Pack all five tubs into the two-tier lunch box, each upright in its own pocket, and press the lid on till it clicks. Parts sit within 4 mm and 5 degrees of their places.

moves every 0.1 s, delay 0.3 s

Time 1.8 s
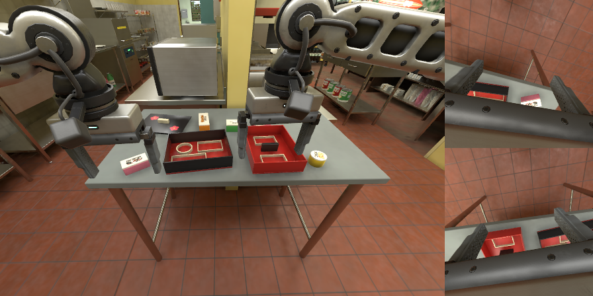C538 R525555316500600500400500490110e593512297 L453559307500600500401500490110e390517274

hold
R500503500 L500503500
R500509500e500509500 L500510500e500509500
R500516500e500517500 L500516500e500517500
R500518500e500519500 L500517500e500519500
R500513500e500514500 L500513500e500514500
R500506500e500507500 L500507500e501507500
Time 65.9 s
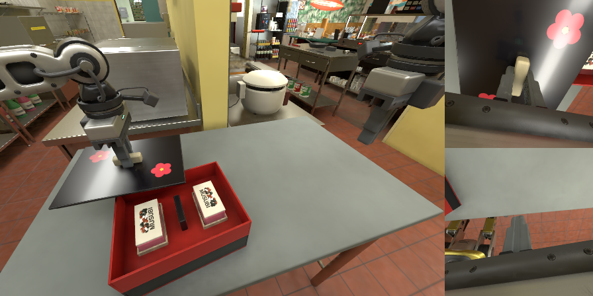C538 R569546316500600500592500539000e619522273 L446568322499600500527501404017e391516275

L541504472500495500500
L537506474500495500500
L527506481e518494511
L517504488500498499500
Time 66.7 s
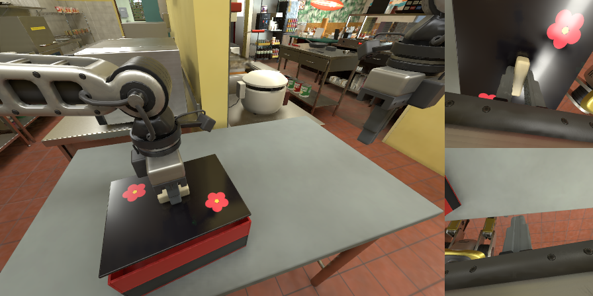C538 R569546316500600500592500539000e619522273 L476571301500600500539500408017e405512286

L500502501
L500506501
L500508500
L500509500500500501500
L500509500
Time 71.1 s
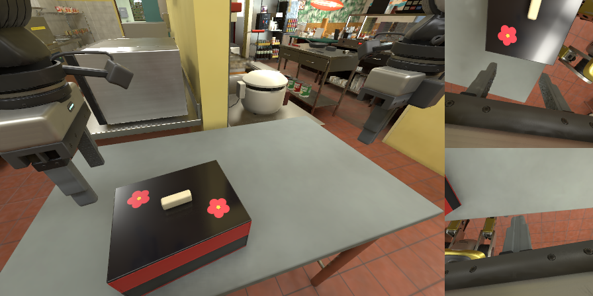C538 R569546316500600500592500539000e619522273 L450549293500600500539500408069e386508265

hold
hold
hold
hold
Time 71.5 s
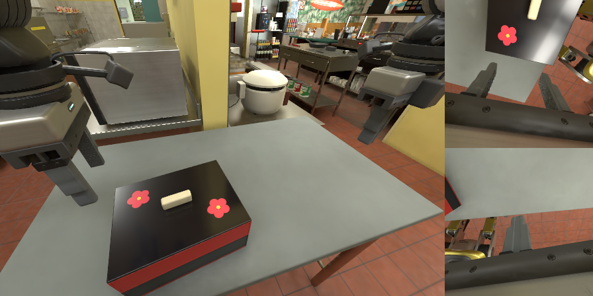C538 R569546316500600500592500539000e619522273 L450549293500600500539500408069e386508265

done
